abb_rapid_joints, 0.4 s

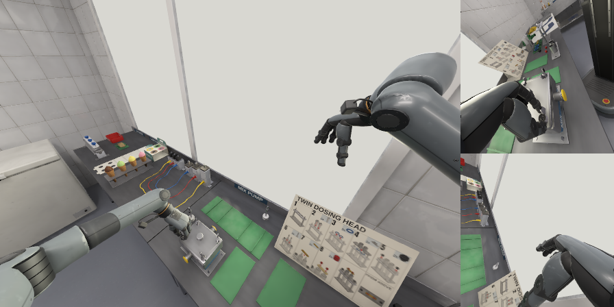R joints 42 76 -9 126 73 -96 48, 530 -275 599, 0 0 -100, 100 0 0, 96, tips 17 -13 122, 29 106 123, 6 107 125, -18 107 121. L joints 34 53 -50 82 102 -67 -83, 515 237 137, 0 0 -100, 17 99 0, 7, tips 17 -30 123, 25 -63 125, 6 -44 75, -13 -40 67. Torso joints 880. Base. Camera 139 4 835, 83 3 -55, 4 -100 0
T_ROB_R: MoveAbsJ [42.3,76.5,-8.7,125.5,73.5,-96.1,48.0], vmax, fine, tool0;
T_ROB_R: g_MoveTo 96.0;
T_ROB_R: Set_thumb [16.8,-12.7,121.9];
T_ROB_R: Set_index [29.1,106.0,123.5];
T_ROB_R: Set_middle [5.6,107.0,124.6];
T_ROB_R: Set_ring [-18.0,106.8,121.1];
T_ROB_L: MoveAbsJ [34.4,53.5,-49.9,81.9,101.7,-66.7,-83.2], vmax, fine, tool0;
T_ROB_L: g_MoveTo 7.3;
T_ROB_L: Set_thumb [17.0,-29.5,123.5];
T_ROB_L: Set_index [24.9,-62.8,125.3];
T_ROB_L: Set_middle [5.6,-43.8,75.0];
T_ROB_L: Set_ring [-13.1,-40.2,66.8];
Set_torso [880.4];
Set_base [0.0,0.0,0.0];

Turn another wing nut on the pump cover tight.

T_ROB_R: MoveAbsJ [42.2,76.5,-8.6,125.5,73.5,-96.1,48.0], vmax, fine, tool0;
T_ROB_L: MoveAbsJ [42.8,45.0,-54.0,69.7,100.3,-85.6,-108.8], vmax, fine, tool0;
T_ROB_L: g_MoveTo 4.6;
T_ROB_L: Set_thumb [16.6,-30.7,123.9];
T_ROB_L: Set_index [25.0,-61.2,125.0];
T_ROB_L: Set_middle [5.6,-43.8,74.8];
T_ROB_L: Set_ring [-13.1,-40.2,66.7];
